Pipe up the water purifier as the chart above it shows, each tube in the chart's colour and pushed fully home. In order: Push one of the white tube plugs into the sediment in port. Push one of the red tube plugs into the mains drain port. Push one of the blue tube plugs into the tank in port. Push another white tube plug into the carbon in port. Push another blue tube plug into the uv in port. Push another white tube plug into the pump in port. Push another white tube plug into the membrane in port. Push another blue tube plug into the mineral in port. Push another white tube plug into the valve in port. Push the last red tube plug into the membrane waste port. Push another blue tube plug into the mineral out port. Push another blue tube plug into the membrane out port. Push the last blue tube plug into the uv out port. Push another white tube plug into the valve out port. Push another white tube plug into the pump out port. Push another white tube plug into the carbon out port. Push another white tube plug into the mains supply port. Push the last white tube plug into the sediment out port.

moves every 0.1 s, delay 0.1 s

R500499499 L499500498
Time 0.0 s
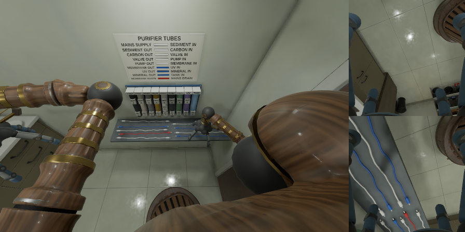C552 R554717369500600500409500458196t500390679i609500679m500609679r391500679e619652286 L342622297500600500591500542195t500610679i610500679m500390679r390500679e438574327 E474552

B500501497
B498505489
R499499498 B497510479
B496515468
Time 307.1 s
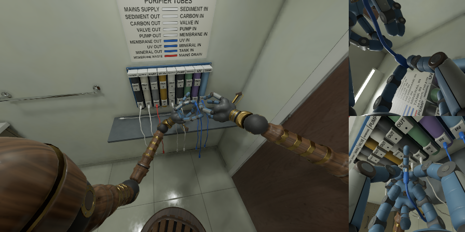C544 R546609386451526583506596473039t500471679i530501679m500530679r470500679e660602261 L532619398575436517562577514007t500513678i616500677m500487678r384500677e439678290 E515544

hold
hold
hold
hold
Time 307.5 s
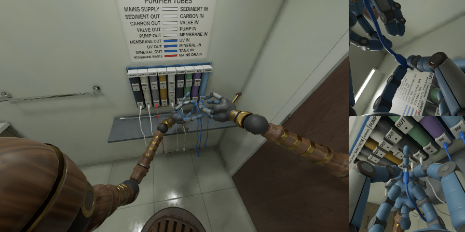C544 R546609386451526583506596473039t500471679i530501679m500530679r470500679e660602261 L532619398575436517562577514007t500513678i616500677m500487678r384500677e439678290 E515544

hold
hold
hold
hold
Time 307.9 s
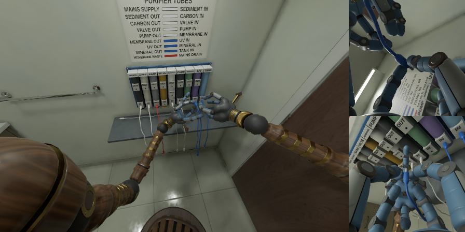C544 R546609386451526583506596473039t500471679i530501679m500530679r470500679e660602261 L532619398575436517562577514007t500513678i616500677m500487678r384500677e439678290 E515544

hold
hold
hold
hold
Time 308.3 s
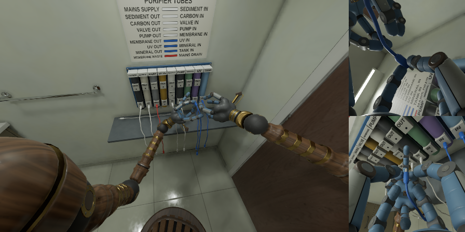C544 R546609386451526583506596473039t500471679i530501679m500530679r470500679e660602261 L532619398575436517562577514007t500513678i616500677m500487678r384500677e439678290 E515544

hold
hold
hold
hold
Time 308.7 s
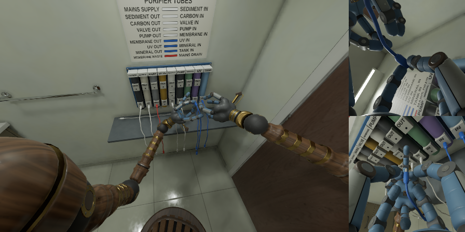C544 R546609386451526583506596473039t500471679i530501679m500530679r470500679e660602261 L532619398575436517562577514007t500513678i616500677m500487678r384500677e439678290 E515544

hold
hold
hold
hold
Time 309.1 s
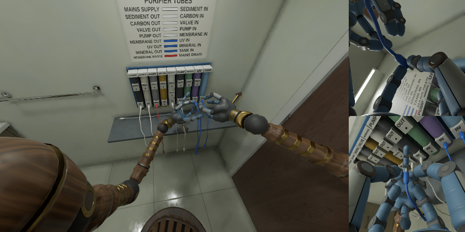C544 R546609386451526583506596473039t500471679i530501679m500530679r470500679e660602261 L532619398575436517562577514007t500513678i616500677m500487678r384500677e439678290 E515544

Lt501482488m497526482
hold
hold
hold
